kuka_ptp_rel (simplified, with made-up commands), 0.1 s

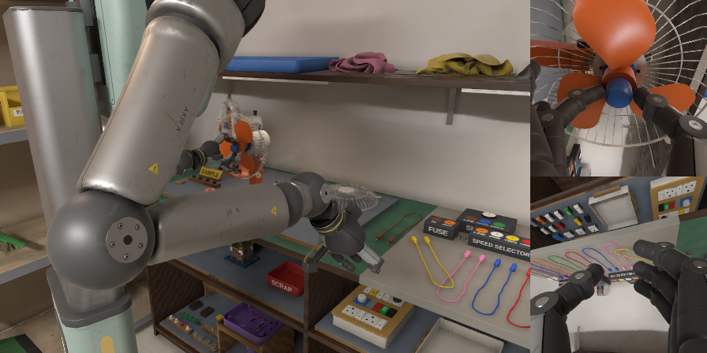R joints -47 23 0 134 -1 -47 -66, 350 -279 947, 64 0 -77, 0 100 0, 29, tips 0 -24 145, 23 23 147, 0 22 147, -23 23 147. L joints -22 51 -40 106 67 -7 -140, 464 432 1020, 96 29 -2, 2 1 100, 28, tips 0 24 144, 23 -80 144, 0 -22 146, -23 -80 144. Torso joints 911. Base. Camera -213 -765 1369, 53 79 -31, 82 -57 -2

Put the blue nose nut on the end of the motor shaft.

R: GRIP(29.8)
L: GRIP(38.1)
L: SET_thumb({thumb_x 0.0, thumb_y -2.6, thumb_z 0.1})
L: SET_index({index_x 0.0, index_y -2.5, index_z -2.0})
L: SET_middle({middle_x 0.0, middle_y 2.3, middle_z 0.2})
L: SET_ring({ring_x 0.0, ring_y -1.5, ring_z -2.0})
